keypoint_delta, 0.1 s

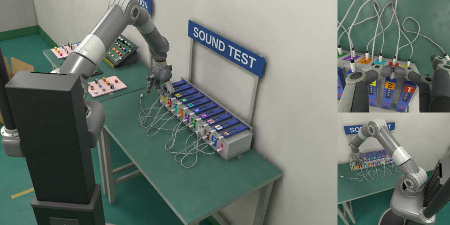R -10 995 1614, 10 99 -3, -64 9 77, 1, tips 0 -15 159, 30 102 173, 0 10 160, -30 101 173. Base. Camera 1912, 1 57 82, 100 -1 0

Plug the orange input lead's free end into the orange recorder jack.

R499499500506499492493501508t500494500i500520486m500508500r500515490 B500500500
